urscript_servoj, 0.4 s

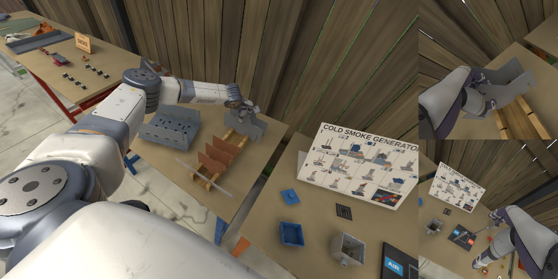R joints -43 80 89 118 93 -99 18, 363 -468 508, 0 0 -100, 100 0 0, 96, tips 15 -12 123, 21 106 124, 4 106 125, -13 107 122, -28 104 102. L joints 78 36 -101 68 59 -36 45, 721 233 141, 5 0 -100, -99 13 -5, 19, tips 15 -30 124, 21 -63 125, 4 -63 125, -13 -64 122, -28 -66 109. Torso joints 808. Head 33 50. Camera 115 42 716, 54 35 -77, 54 -84 0
servoj([-0.7531, 1.3936, 1.5549, 2.0636, 1.6173, -1.7198, 0.3193]) # right
rq_move(0) # right
set_thumb([0.015, -0.012, 0.123]) # right
set_index([0.021, 0.106, 0.124]) # right
set_middle([0.004, 0.106, 0.125]) # right
set_ring([-0.013, 0.107, 0.122]) # right
set_little([-0.028, 0.104, 0.102]) # right
servoj([1.3597, 0.6320, -1.7704, 1.1889, 1.0254, -0.6250, 0.7771]) # left
rq_move(206) # left
set_thumb([0.015, -0.030, 0.124]) # left
set_index([0.021, -0.063, 0.125]) # left
set_middle([0.004, -0.063, 0.125]) # left
set_ring([-0.013, -0.064, 0.122]) # left
set_little([-0.028, -0.066, 0.109]) # left
set_torso([0.808])
set_head([0.5744, 0.8732])

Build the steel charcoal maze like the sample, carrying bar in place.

servoj([1.3572, 0.6303, -1.7702, 1.1832, 1.0270, -0.6216, 0.7738]) # left
rq_move(212) # left
set_thumb([0.015, -0.032, 0.124]) # left
set_index([0.021, -0.061, 0.125]) # left
set_middle([0.004, -0.061, 0.125]) # left
set_ring([-0.013, -0.061, 0.122]) # left
set_little([-0.028, -0.063, 0.109]) # left
